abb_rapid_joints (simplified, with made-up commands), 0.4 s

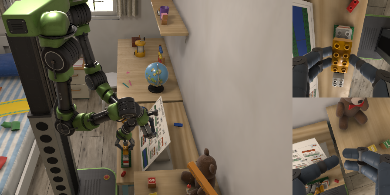R joints 21 -12 137 40 -98 86, 455 -285 412, 50 -18 -85, -23 -97 7, 6, tips 0 -12 129, 12 11 130, -12 11 131. L joints -48 12 66 27 -104 48, 314 -107 123, 5 0 -100, -100 1 -5, 25, tips 0 21 144, 12 -22 147, -12 -22 146. Torso joints 816. Base. Camera 320 -1161 1305, 8 79 -61, 100 -9 2
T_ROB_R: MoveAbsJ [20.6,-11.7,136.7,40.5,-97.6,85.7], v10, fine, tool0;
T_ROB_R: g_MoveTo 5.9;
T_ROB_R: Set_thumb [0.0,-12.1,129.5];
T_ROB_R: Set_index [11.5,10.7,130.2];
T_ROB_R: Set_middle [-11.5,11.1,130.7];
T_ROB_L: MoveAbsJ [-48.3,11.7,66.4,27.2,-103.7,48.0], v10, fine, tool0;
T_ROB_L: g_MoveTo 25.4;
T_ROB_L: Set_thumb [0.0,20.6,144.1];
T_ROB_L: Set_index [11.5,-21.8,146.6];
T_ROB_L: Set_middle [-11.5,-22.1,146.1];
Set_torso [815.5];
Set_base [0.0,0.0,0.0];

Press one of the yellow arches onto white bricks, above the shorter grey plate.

T_ROB_R: g_MoveTo 6.3;
T_ROB_R: Set_thumb [0.0,-12.1,129.8];
T_ROB_R: Set_index [11.5,11.2,130.6];
T_ROB_R: Set_middle [-11.5,11.4,130.9];
T_ROB_L: MoveAbsJ [-48.0,11.8,65.5,27.4,-103.0,47.5], v10, fine, tool0;
T_ROB_L: g_MoveTo 10.5;
T_ROB_L: Set_thumb [0.0,0.4,136.0];
T_ROB_L: Set_index [11.5,-1.9,139.6];
T_ROB_L: Set_middle [-11.5,-3.2,139.1];
Set_base [0.1,0.1,0.0];
